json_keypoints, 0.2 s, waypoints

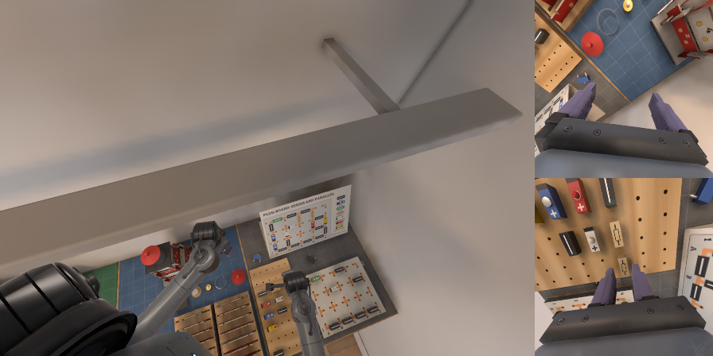R 278 -36 68, 0 1 -100, 64 77 1, 30. L 240 280 188, 0 0 -100, 0 100 0, 94. Base. Camera 216 35 1020, 42 26 -87, 54 -84 0
{"right": {"points": [278.2, -36.6, 188.5, 262.4, -55.2, 68.3, 294.3, -16.8, 68.6]}, "left": {"points": [240.1, 280.8, 307.6, 239.8, 337.4, 187.5, 239.8, 223.4, 187.8]}, "base": [0.0, 0.0, 0.000]}

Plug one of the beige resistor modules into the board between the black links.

{"right": {"points": [278.6, -36.4, 175.5, 262.9, -54.9, 55.3, 294.7, -16.5, 55.6]}, "base": [-0.1, 0.0, 0.000]}
